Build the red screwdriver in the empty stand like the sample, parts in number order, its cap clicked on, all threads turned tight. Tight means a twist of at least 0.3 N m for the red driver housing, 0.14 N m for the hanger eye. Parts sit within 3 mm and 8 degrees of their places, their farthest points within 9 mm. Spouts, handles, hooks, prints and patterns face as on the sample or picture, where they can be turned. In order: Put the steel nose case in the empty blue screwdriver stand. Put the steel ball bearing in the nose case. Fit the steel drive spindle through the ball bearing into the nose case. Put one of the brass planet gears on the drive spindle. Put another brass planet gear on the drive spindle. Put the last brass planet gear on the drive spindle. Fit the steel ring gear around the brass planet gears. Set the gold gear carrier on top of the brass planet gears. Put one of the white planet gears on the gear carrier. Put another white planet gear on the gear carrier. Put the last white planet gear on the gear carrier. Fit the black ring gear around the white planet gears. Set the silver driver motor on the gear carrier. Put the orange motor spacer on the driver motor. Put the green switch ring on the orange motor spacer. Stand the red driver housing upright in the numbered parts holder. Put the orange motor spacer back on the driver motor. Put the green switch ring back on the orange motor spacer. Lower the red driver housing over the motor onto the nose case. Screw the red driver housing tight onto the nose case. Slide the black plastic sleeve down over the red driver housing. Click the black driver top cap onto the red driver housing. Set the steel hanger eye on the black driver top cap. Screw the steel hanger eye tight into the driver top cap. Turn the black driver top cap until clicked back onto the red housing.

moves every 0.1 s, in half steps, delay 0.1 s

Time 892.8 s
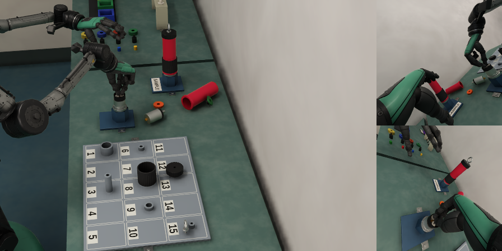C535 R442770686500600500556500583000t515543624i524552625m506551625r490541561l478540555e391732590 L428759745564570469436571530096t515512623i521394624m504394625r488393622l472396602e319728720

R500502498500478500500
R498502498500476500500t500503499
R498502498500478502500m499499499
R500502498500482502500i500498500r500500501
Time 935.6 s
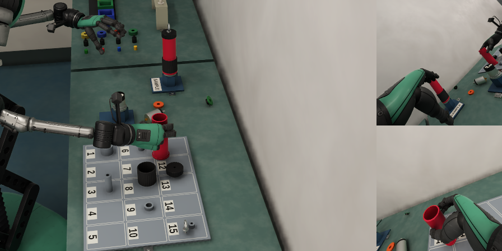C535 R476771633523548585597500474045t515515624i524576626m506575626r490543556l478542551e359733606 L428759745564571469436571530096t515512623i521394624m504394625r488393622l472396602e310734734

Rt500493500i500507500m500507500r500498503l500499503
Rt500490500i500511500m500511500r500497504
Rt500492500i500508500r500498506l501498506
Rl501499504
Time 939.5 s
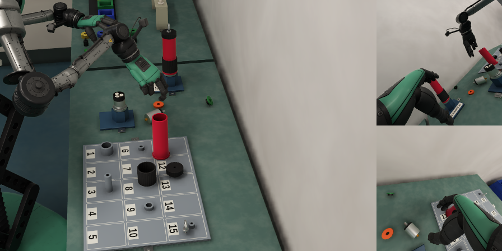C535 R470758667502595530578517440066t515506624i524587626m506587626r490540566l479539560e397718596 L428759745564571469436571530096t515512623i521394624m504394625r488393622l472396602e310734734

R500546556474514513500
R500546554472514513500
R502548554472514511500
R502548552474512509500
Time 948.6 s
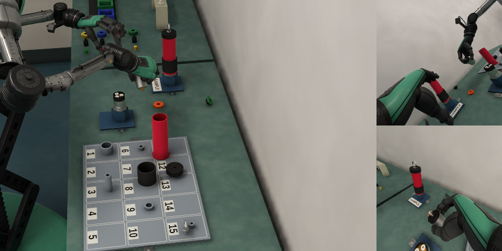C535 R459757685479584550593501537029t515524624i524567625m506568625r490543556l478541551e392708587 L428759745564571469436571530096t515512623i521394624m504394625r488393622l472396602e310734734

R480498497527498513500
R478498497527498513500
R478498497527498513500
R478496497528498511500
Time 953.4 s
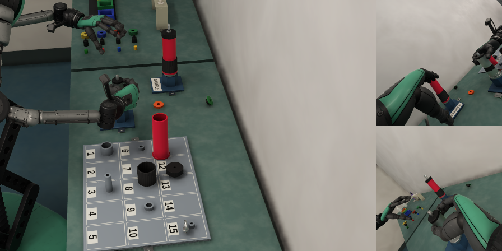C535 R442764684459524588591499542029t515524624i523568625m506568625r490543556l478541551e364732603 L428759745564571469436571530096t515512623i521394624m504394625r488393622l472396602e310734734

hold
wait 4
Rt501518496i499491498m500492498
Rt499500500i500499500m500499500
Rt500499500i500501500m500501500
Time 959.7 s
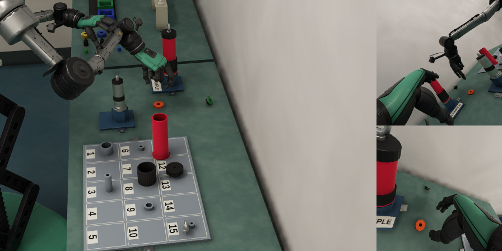C535 R472773703503600504595499469054t515512625i524581626m506581625r490540566l478539560e417724627 L428759745564571469436571530096t515512623i521394624m504394625r488393622l472396602e310734734

R501556514492514496500
R500556506496508498500
R500544502
R500524500
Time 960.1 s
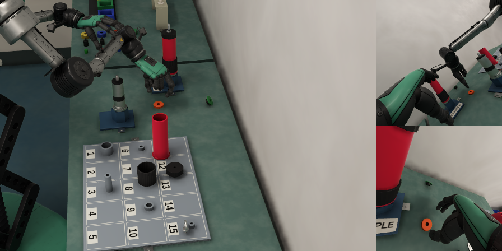C535 R473784706504600498592495461054t515512625i524581626m506581625r490540566l478539560e415729636 L428759745564571469436571530096t515512623i521394624m504394625r488393622l472396602e310734734

R500508500
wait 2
Ri500502500m500499500
Rt500495501i498508501m499489495
Rt500486500i495516500m499471479
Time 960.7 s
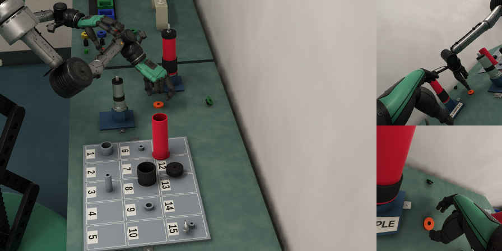C535 R473786706504600498592495461054t515512625i524581626m506581625r490540566l478539560e414730637 L428759745564571469436571530096t515512623i521394624m504394625r488393622l472396602e310734734

Rt500480499i494520498m500466461
Rt500482498i494516497m501478458
Rm501492476
Rm501497492
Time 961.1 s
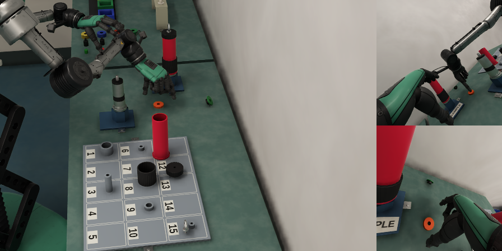C535 R473786706504600499592495461067t515492624i517603625m506545586r490540566l478539560e414730637 L428759745564571469436571530096t515512623i521394624m504394625r488393622l472396602e310734734

Rm500500496
hold
hold
hold
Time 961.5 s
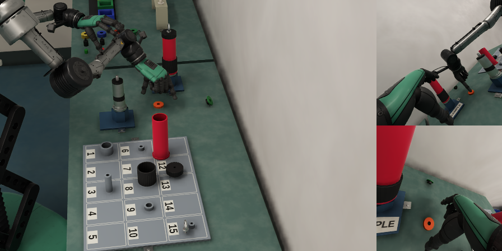C535 R473786706504600498592495461072t515488623i516606624m506544575r490540566l478539560e414730637 L428759745564571469436571530096t515512623i521394624m504394625r488393622l472396602e310734734

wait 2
R498508500500502500500t500510502i500495502
R498518500500504500500t500515501i500489502
R498522502500506500500t500514498i500489501
R498522502500506500500t499510494i499489498e500502512
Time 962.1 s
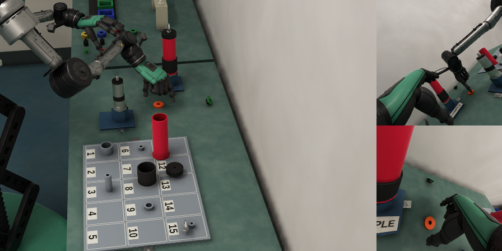C535 R472788706504600498591495459055t516500625i516597626m506544575r490540566l478539560e413730638 L428759745564571469436571530096t515512623i521394624m504394625r488393622l472396602e310734734

R500522502500506500500t500510488i500489491
R500522502500506500500t500510485i500487483
R498520502500506500500t500505491i501489485
R498518500500506500500t500505494i500497493
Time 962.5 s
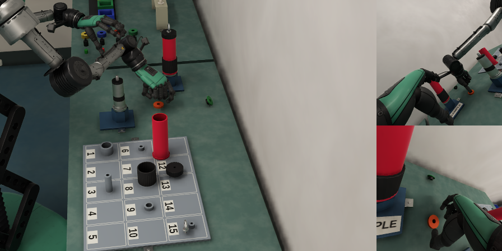C535 R472793706504600498589496455033t516514610i515580612m506544575r490540566l478539560e413731640 L428759745564571469436571530096t515512623i521394624m504394625r488393622l472396602e310734734

Rt500502499i500500501
Rt501508497i501494498m500500498r500500498l501500498
Rt500499500i500500499m500500499r500500501l501500500
R500500500t500506498i501493496m500500498r500500499l500500499
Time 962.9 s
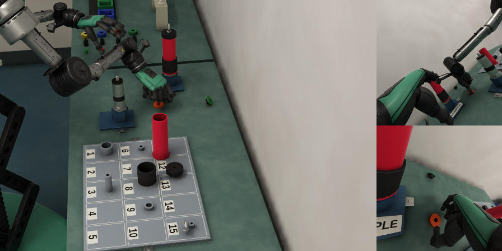C535 R472795706504600498588496454025t516520607i516574608m506544574r490540565l479539559e412732642 L428759745564571469436571530096t515512623i521394624m504394625r488393622l472396602e310734734

Rt500498500i500502500m500500501r500500501l500500501
hold
hold
hold
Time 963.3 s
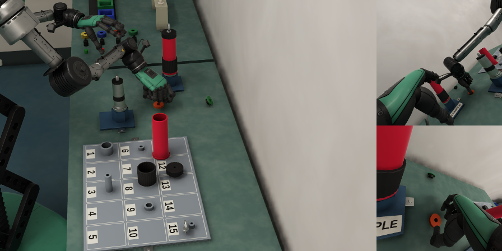C535 R472795706504600498589496454027t516518607i516576607m506544574r490540566l479539560e412732642 L428759745564571469436571530096t515512623i521394624m504394625r488393622l472396602e310734734

hold
R500512500
R500524500
R498528500
R498522500
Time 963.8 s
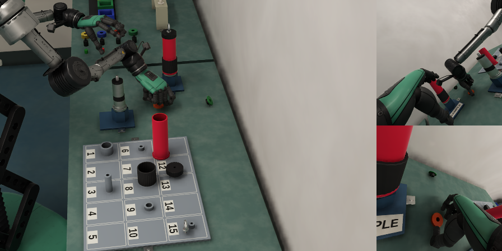C535 R472798707504600498589496454027t516518607i516576607m506544574r490540566l479539560e412732643 L428759745564571469436571530096t515512623i521394624m504394625r488393622l472396602e310734734

hold
hold
Rt500499500
hold
hold
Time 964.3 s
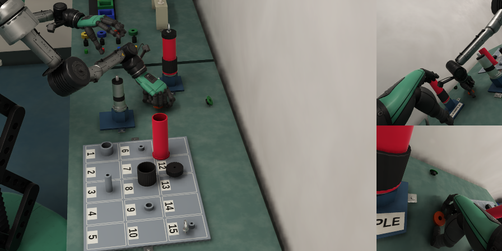C535 R472800707504600498589496454027t515518606i516576607m506544574r490540566l479539560e411733644 L428759745564571469436571530096t515512623i521394624m504394625r488393622l472396602e310734734

Rt501499500
R500502498
R500500498
Rt502499500
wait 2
Rt501505500i501495500
Rt500505500i500495500
Ri500495500
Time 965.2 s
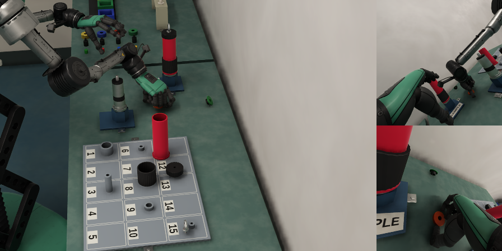C535 R472800706504600498589496454024t517520606i517574608m506544574r490540566l479539560e411733643 L428759745564571469436571530096t515512623i521394624m504394625r488393622l472396602e310734734

Ri500495500
Rt500502500i500495500
Ri500495500
Rt500499500i500499500l500500499
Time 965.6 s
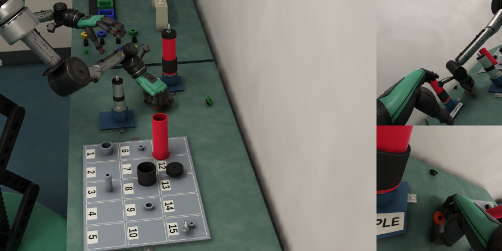C535 R472800707504600498589496454019t517522606i517568608m506544574r490540566l479539560e411733643 L428759745564571469436571530096t515512623i521394624m504394625r488393622l472396602e310734734

Rt500500499i500499499m500500497r500500497l500500497
Rt500502499i500496498
Rt500503500m500500497r500500497l501500497
Rm500500497r500500497
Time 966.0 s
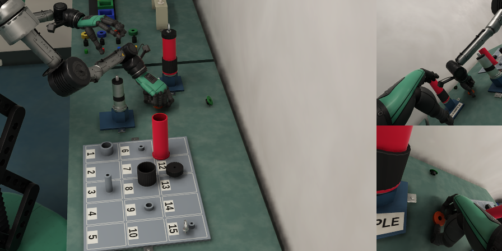C535 R472800706504600498589496454019t516522606i517568607m506544572r490540563l479539557e411733643 L428759745564571469436571530096t515512623i521394624m504394625r488393622l472396602e310734734

Rm500500497r500501498l500501498
Rm500500497r500501498
R500494500
R500480500
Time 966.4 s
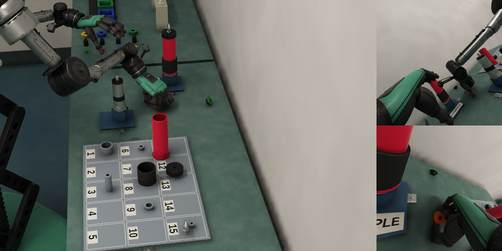C535 R472800707504600498589496454018t517523607i517568607m506544568r490541560l479540555e411733643 L428759745564571469436571530096t515512623i521394624m504394625r488393622l472396602e310734734

R500458500500496500500
R500436498500492500500
R500420496500486500500
R502412494498484500500
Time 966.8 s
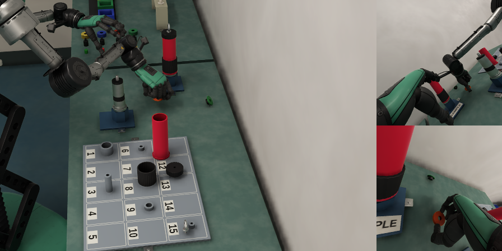C535 R472790706504600498590496457018t517523607i517568607m506544567r490541560l478540555e413731640 L428759745564571469436571530096t515512623i521394624m504394625r488393622l472396602e310734734

R500408494498484502500e527470465
R500406494500482502500e529466467
R496410494500478502500e525466463
R492418490500474502500e520466457
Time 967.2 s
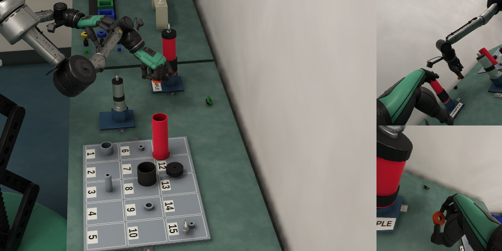C535 R472771705504600498595496469018t517523607i517568607m506544567r490541560l478540555e417726633 L428759745564571469436571530096t515512623i521394624m504394625r488393622l472396602e310734734

R485432487500470502500
R481450485500470502500
R479464487500468502500
R477472487500468502500
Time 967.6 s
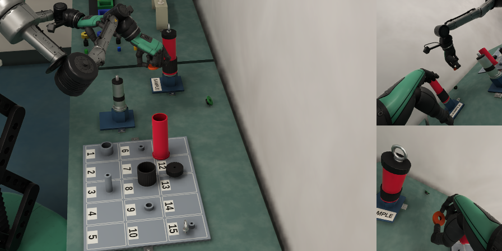C535 R469758702504600499599496489018t517523607i517568607m506544567r490541560l478540555e421719623 L428759745564571469436571530096t515512623i521394624m504394625r488393622l472396602e310734734

R477472487502468502500
R477472485502468502500t500502498i500497500
R477474485502468500500
R477474487502468500500
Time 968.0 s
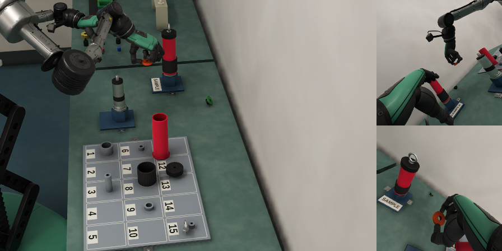C535 R464753699503600501599497512018t517523607i517568608m506544567r490541560l478540555e421711613 L428759745564571469436571530096t515512623i521394624m504394625r488393622l472396602e310734734

R477472487502468500500
R477472487500468502500
R475474487500468502500e475488463
R477476487502470502500e471496467
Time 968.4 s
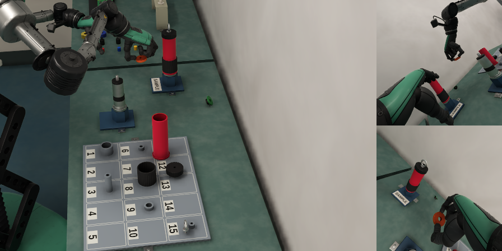C535 R460747697503600502594497534017t517524606i517568608m506544567r490541560l478540555e418705604 L428759745564571469436571530096t515512623i521394624m504394625r488393622l472396602e310734734

R477480485502470500500
R477486483502470500500
R477492485500472498500
R475500485500474498500
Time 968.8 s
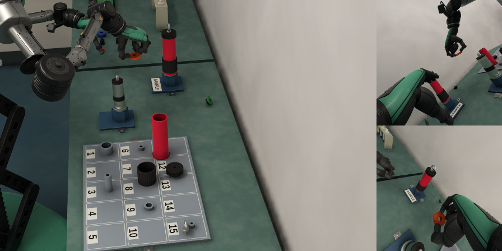C535 R455744693502600504584496554017t517524606i517568608m506544567r490541560l478540555e411706597 L428759745564571469436571530096t515512623i521394624m504394625r488393622l472396602e310734734

R475506485500474500500
R475510483500474500500
R475510483500474500500
R475510483500474500500
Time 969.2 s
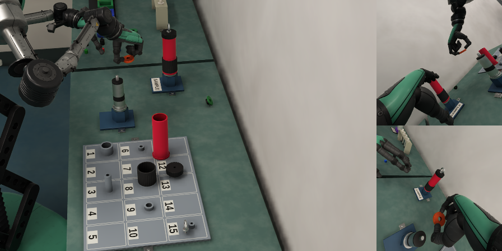C535 R450745690503600504573495568017t517524606i517568608m506544567r490541560l478540555e404707592 L428759745564571469436571530096t515512623i521394624m504394625r488393622l472396602e310734734

R475510485500474500500
R475510485500474500500
R477514485500476500500e466508487
R479520487500478500500e462522495
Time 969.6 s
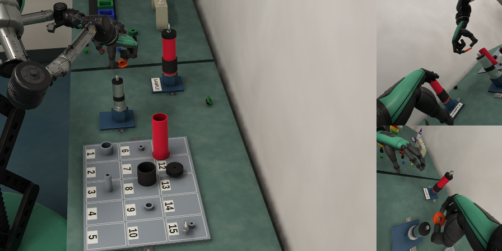C535 R445747687502600504559495581017t517524606i517568608m506544567r490541560l478540555e397706588 L428759745564571469436571530096t515512623i521394624m504394625r488393622l472396602e310734734

R484526491500484500500e464532503
R490530494e474526507
R496526498e486516505
Re494506502
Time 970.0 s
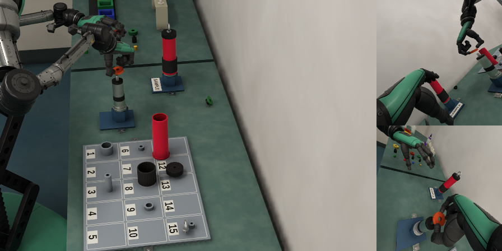C535 R442753685502600504551495586017t517524606i517568608m506544567r490541560l478540555e390711588 L428759745564571469436571530096t515512623i521394624m504394625r488393622l472396602e310734734

hold
R500500500
hold
hold
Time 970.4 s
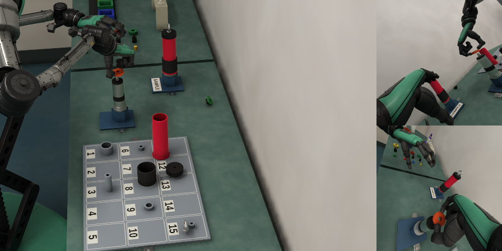C535 R442754685502600504551495586017t517524606i517568608m506544567r490541560l478540555e389712588 L428759745564571469436571530096t515512623i521394624m504394625r488393622l472396602e310734734

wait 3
R500500500496500502500t500501500
R498500500494500504500i501496498
R498500500492500506500
R498500498492500506500
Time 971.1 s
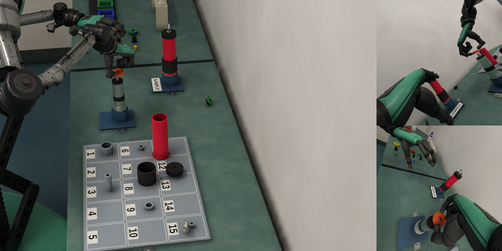C535 R442754685500600502551499586017t517523607i517568608m506544567r490541560l478540555e391711588 L428759745564571469436571530096t515512623i521394624m504394625r488393622l472396602e310734734

R498500498492500506500
R498500498492500506500
R496502498492500506500
R498500500494500506500
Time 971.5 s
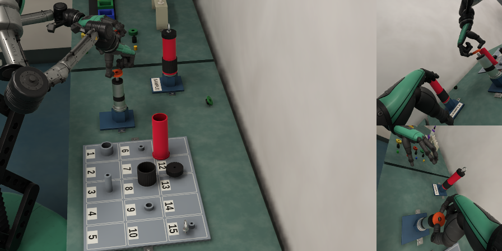C535 R441754685495600496551506586017t517523607i517567608m506544567r490541560l478540555e395710589 L428759745564571469436571530096t515512623i521394624m504394625r488393622l472396602e310734734

hold
R500500500
hold
hold
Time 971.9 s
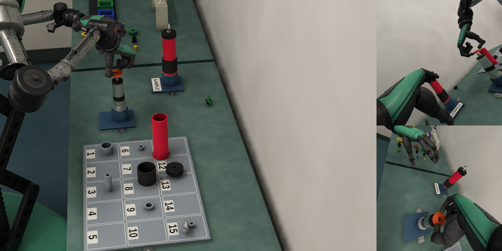C535 R441755685493600494551509586017t517523607i517567608m506544567r490541560l478540555e397710590 L428759745564571469436571530096t515512623i521394624m504394625r488393622l472396602e310734734

R500498500
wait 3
R500500500
R500502502
R500504502
R500508500
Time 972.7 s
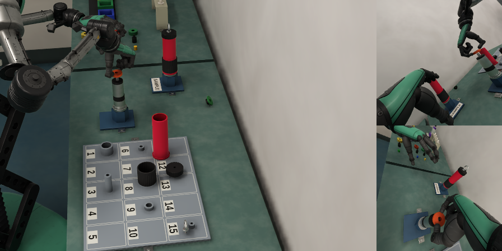C535 R441755685493600494551509586017t517523607i517567608m506544567r490541560l478540555e397710590 L428759745564571469436571530096t515512623i521394624m504394625r488393622l472396602e310734734

R500514500
R500520500
R500520500
R500514500
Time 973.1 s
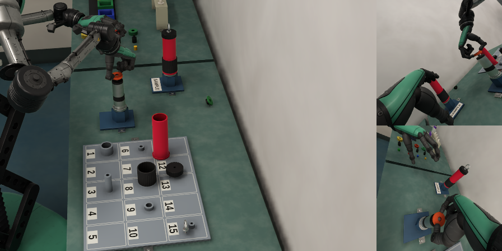C535 R441757685493600494551509586017t517523607i517567608m506544567r490541560l478540555e397710590 L428759745564571469436571530096t515512623i521394624m504394625r488393622l472396602e310734734

R500506500
hold
hold
Ri500498500
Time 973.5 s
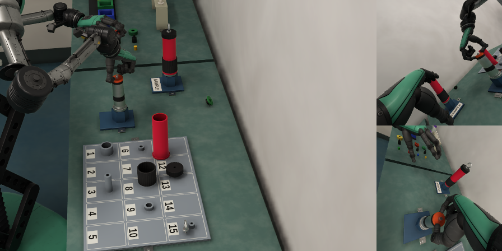C535 R441759685493600494551509586017t517523607i517567608m506544567r490541560l478540555e397710590 L428759745564571469436571530096t515512623i521394624m504394625r488393622l472396602e310734734

Rt500500499i500499500
Rt500499500i500501500
Rt500498500
Rt500498500i500502499
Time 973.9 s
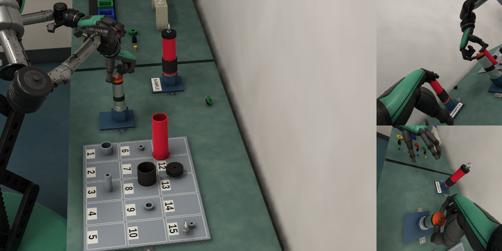C535 R441759685493600494551509586018t517523607i517568608m506544567r490541560l478540555e397710590 L428759745564571469436571530096t515512623i521394624m504394625r488393622l472396602e310734734

Rt499496500i499505500m500500501r500500501l500500501
Rt499496500i499507500m500500504r500500502l500500502
Rm500500505r500499504
Rm500500505r500499504l500500502
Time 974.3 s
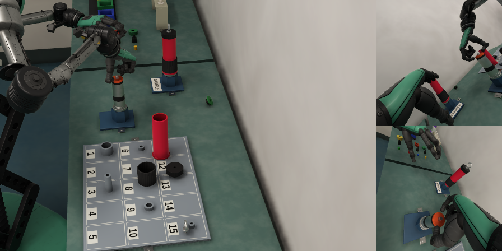C535 R441759685493600494551509586026t516518607i516574608m506544570r490541562l478540556e397710590 L428759745564571469436571530096t515512623i521394624m504394625r488393622l472396602e310734734

Rr500500502
Rr500500502l500500502
hold
Rl501499502
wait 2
R500482500
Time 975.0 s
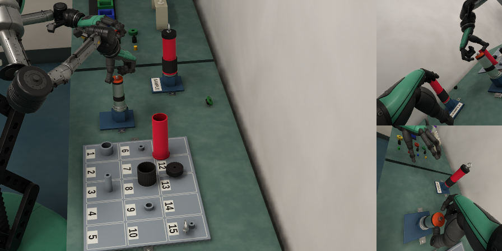C535 R441759685493600494551509586027t516518607i516576608m506544574r490540566l479539560e397710590 L428759745564571469436571530096t515512623i521394624m504394625r488393622l472396602e310734734

R502466500
R510454504500498498500
R524452507500496496500
R549450516500494490500
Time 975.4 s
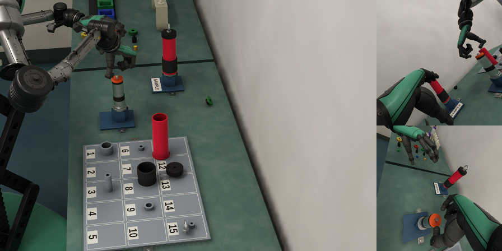C535 R442754685494600494551508586027t516518607i516576608m506544574r491540566l479539560e398710590 L428759745564571469436571530096t515512623i521394624m504394625r488393622l472396602e310734734

R569458523497494486500
R585478529497492484500e565470528
R591498531499490484500e563466530
R595510530499490482500
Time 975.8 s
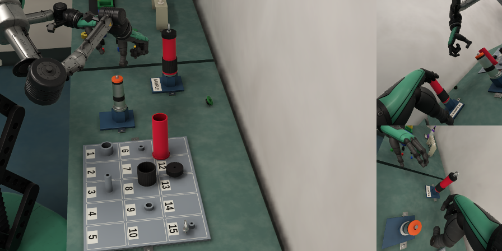C535 R455746689502600493547505588027t516518607i516576608m506544574r491540566l479539560e408706595 L428759745564571469436571530096t515512623i521394624m504394625r488393622l472396602e310734734

R593518533499490480500
R593522533499488478500
R589526533497488478500
R583530529497488478500
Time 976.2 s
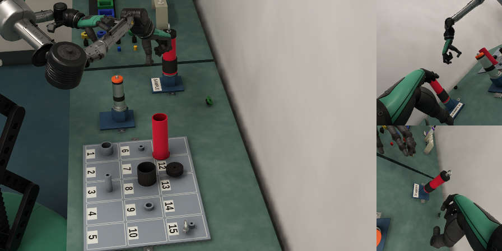C535 R475749696515598492541501591027t516518607i516576608m506544574r491540566l479539560e421698602 L428759745564571469436571530096t515512623i521394624m504394625r488393622l472396602e310734734

R577532525497490478500
R573540521497488476500e520520541
R571546523497486472500
R559558528495484472500
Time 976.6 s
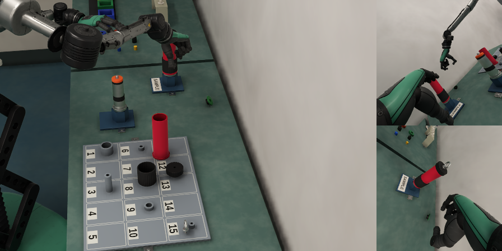C535 R492755701531595491533498594027t516518607i516576608m506544574r491540566l479539560e429692611 L428759745564571469436571530096t515512623i521394624m504394625r488393622l472396602e310734734

R553560526493484470500
R547564526491486470500
R545564524491486470500
R541566522491486474500
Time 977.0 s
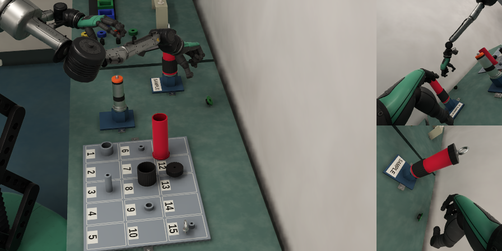C535 R505766706549586490523498597027t516518607i516576608m506544574r491540566l479539560e428706620 L428759745564571469436571530096t515512623i521394624m504394625r488393622l472396602e310734734

R537568519493488478500
R529564515495492484500
R518554509498496490500
R508536506
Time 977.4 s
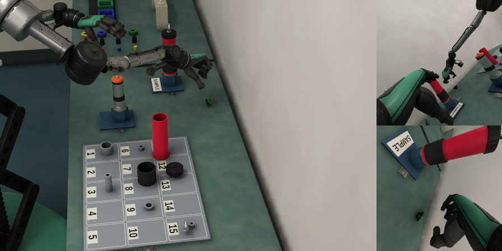C535 R513778709562578490516500599027t516518607i516576608m506544574r491540566l479539560e427714631 L428759745564571469436571530096t515512623i521394624m504394625r488393622l472396602e310734734

hold
hold
R498500500
hold
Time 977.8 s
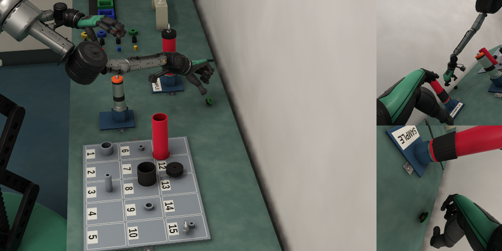C535 R515783710564576490515500599027t516518607i516576608m506544574r491540566l479539560e426716634 L428759745564571469436571530096t515512623i521394624m504394625r488393622l472396602e310734734

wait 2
Rt501498504i499504506
Rt502490513i498514515
Rt502480516i499523515
Rt499476511i500520508
